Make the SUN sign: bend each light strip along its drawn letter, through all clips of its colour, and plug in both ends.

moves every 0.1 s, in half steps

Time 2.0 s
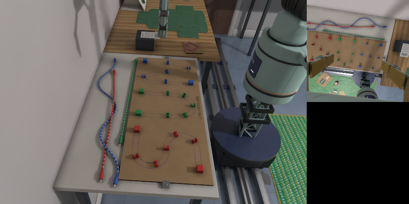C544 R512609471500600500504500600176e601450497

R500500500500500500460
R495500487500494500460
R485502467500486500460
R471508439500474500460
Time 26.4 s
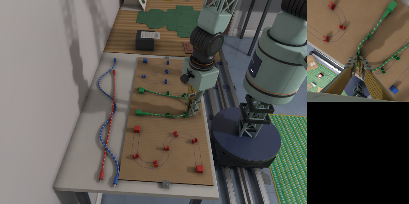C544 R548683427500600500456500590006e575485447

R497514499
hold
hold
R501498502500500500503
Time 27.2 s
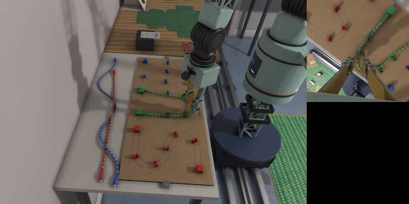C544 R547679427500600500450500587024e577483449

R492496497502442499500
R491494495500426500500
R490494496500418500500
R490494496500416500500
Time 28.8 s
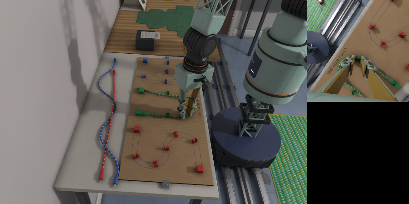C544 R542683424500600500410500457024e573487447

R500498500
R500492500
R500478500500500500503
R500470500
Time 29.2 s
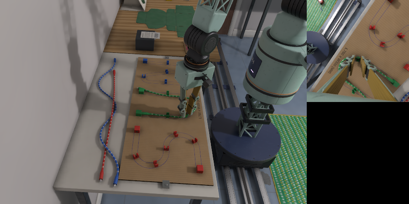C544 R542680424500600500410500457025e575485448

R500476500
hold
hold
hold
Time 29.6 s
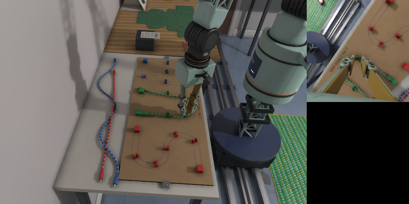C544 R542678424500600500410500457026e576483449

hold
R507496523500494500497
R516496550500488500500
R529494581500480500500
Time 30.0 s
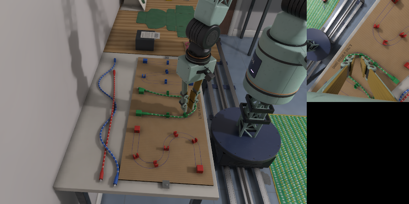C544 R544677431500600500413500452023e576482452

R535498596500476500500
R532502590500478500500
R523506568502484499500
R514506535504490498500
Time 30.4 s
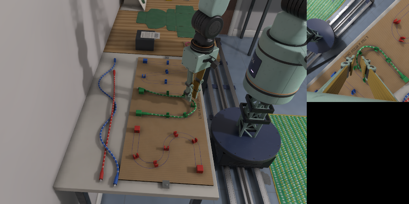C544 R550678447499600499420499440023e574478461

hold
hold
hold
R497498497502506499500
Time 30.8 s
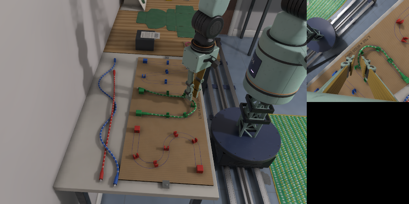C544 R550678448500600500421500439023e574478461

R494496496500510500500
R496506495500508500500
R499518498
R499524498
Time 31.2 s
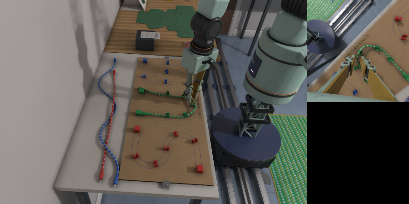C544 R550680447500600500418500443023e573480460

R498520501
R500512500
R500506500500500500477
hold
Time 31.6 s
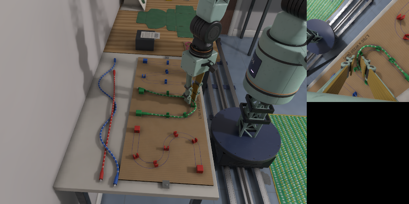C544 R550682447500600500418500443018e571482459

hold
hold
hold
hold
R500498500
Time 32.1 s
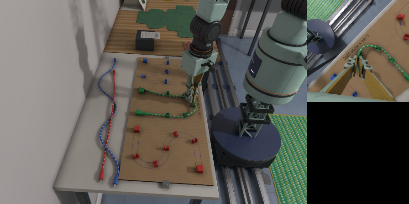C544 R549682447500600500418500443006e571482459

R500492500
R500486500500502500500
R503488501500512500500
R505494502500526500500
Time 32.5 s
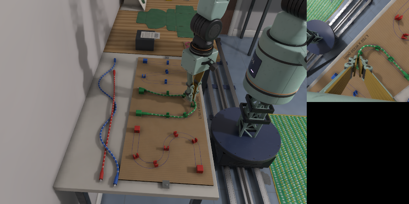C544 R550680447500600500416500445006e573480460

R506500504500542500500
R509500505500552500500
R510500504500558500500
R510500504500558500500
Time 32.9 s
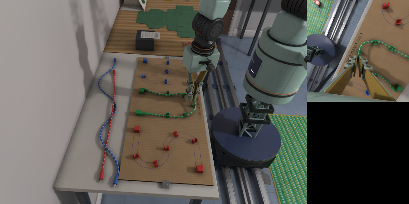C544 R551680448500600500403500477006e573480460

R508500503499548498500
R505502502499534498500
R503510501499518498500
R500520500500508500500
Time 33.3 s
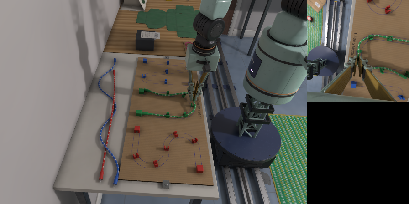C544 R553680448500600500400500503006e572480460

R500524500
R500522500
R501514502
R501508502
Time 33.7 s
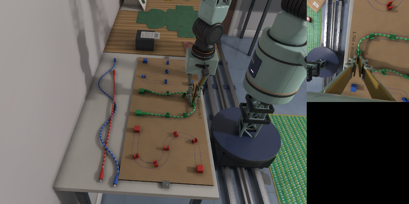C544 R553685449500600500400500504006e570484459

R501502502
hold
hold
R500502500500500500514
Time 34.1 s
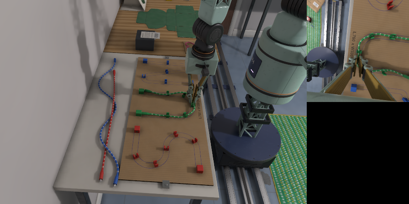C544 R553685449500600500400500504006e569484459

hold
hold
hold
R500500500500500500503
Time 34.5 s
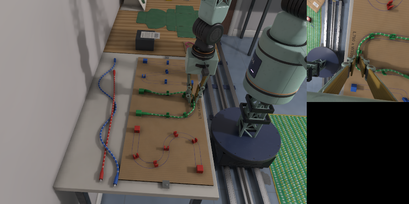C544 R553685449500600500400500505019e569484459

R500482500
R500464500500502500500
R501466497500516500500
R500482494500536500500
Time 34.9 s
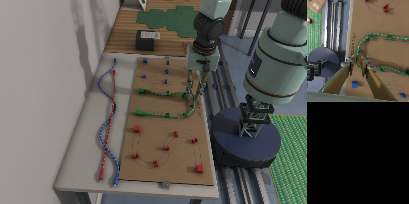C544 R553679449500600500400500509024e573479461

R497494488500558500500
R498494486500574500500
R500494483500582500500
R500496483500584500500
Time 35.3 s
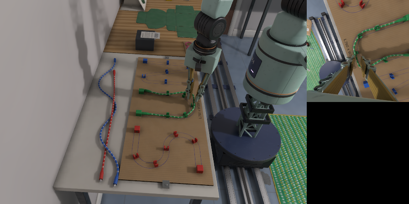C544 R552678446500600500416500554023e575478459

R500496483500584500500
R500498483499584498500
R500500483499582498500
R500502483500582500500
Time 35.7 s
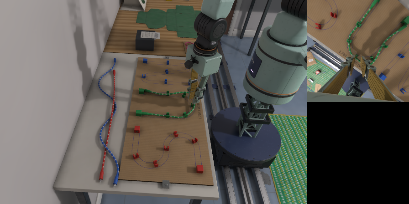C544 R552678442500600500461500592024e576478458

R500504485500574500500
R499506487500558500500
R500506494498536501500
R500502496498516501500
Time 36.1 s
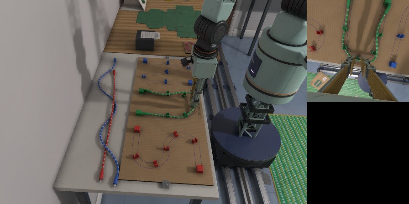C544 R552679440500600501501499600024e576480455

hold
hold
R500502500
R498512501
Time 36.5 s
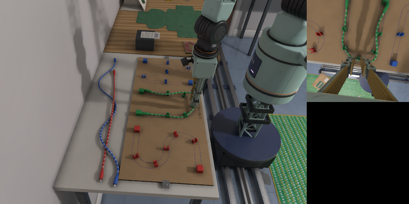C544 R552679440500600500505500600024e576480456

R496520502
R496524500
R498520501
R498514501
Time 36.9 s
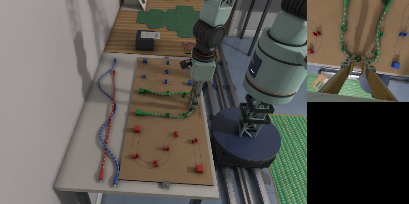C544 R552682440500600500505500600024e573483454

R498504501
R500498500
R500486500
R503478501
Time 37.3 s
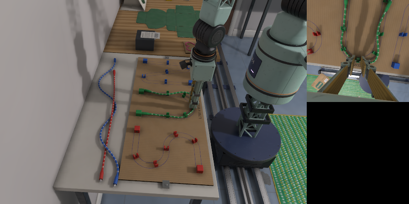C544 R552682440500600500504500600023e574482455

R500472500
R500478500
hold
hold
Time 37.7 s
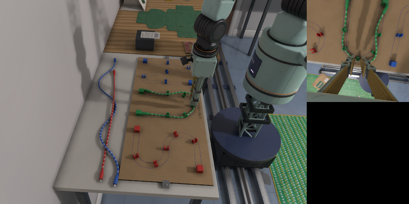C544 R552678440500600500504500600024e577479456

hold
R490494517500498500500
R478490537
R465488562500496500500
